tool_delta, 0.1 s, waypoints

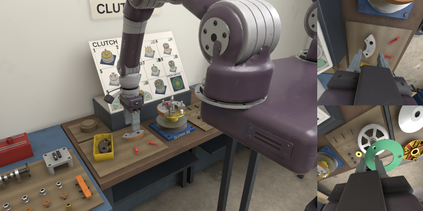R 279 380 988, 0 100 0, 93 0 38, 29. L -105 459 770, -1 100 0, 53 1 -85, 47. Base. Camera 532, 0 44 90, 100 1 0

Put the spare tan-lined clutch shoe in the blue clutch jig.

R500500500499500499471 L503501517500500499500 B500500500
